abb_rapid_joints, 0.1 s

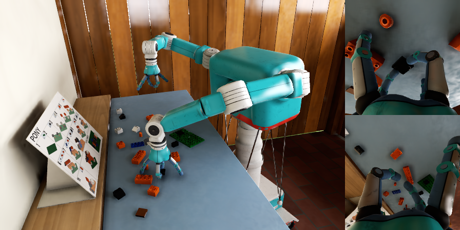R joints 89 88 -68 119 107 -92 -51, 402 -341 201, 1 -1 -100, -21 98 -1, 12, tips 0 -13 111, 96 0 109, 0 13 111, -96 0 109. L joints 99 28 -109 59 -63 64 -82, 589 134 13, 0 -1 -100, -57 -82 1, 27, tips 0 20 110, 80 0 120, 0 -20 110, -80 0 120. Torso joints 303. Base. Camera 886 891 651, -39 -81 -43, -89 45 -5
T_ROB_R: MoveAbsJ [89.0,88.1,-67.7,118.6,106.6,-92.0,-50.6], vmax, fine, tool0;
T_ROB_R: g_MoveTo 12.3;
T_ROB_R: Set_thumb [0.0,-13.1,111.2];
T_ROB_R: Set_index [96.3,0.0,108.6];
T_ROB_R: Set_middle [0.0,12.6,111.1];
T_ROB_R: Set_ring [-96.2,0.0,108.5];
T_ROB_L: MoveAbsJ [99.5,28.5,-109.2,58.6,-63.4,64.3,-82.4], vmax, fine, tool0;
T_ROB_L: g_MoveTo 26.9;
T_ROB_L: Set_thumb [0.0,19.9,110.4];
T_ROB_L: Set_index [79.6,0.0,119.9];
T_ROB_L: Set_middle [0.0,-20.4,110.4];
T_ROB_L: Set_ring [-79.6,0.0,119.8];
Set_torso [303.1];
Set_base [0.0,0.0,0.0];

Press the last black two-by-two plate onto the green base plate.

T_ROB_R: g_MoveTo 12.6;
T_ROB_R: Set_thumb [0.0,-13.1,111.3];
T_ROB_R: Set_index [95.9,0.0,108.5];
T_ROB_R: Set_middle [0.0,13.0,111.2];
T_ROB_R: Set_ring [-96.3,0.0,107.9];
T_ROB_L: g_MoveTo 12.2;
T_ROB_L: Set_thumb [0.0,5.8,101.1];
T_ROB_L: Set_index [75.2,0.0,121.6];
T_ROB_L: Set_middle [0.0,0.7,96.1];
T_ROB_L: Set_ring [-75.2,0.0,121.6];
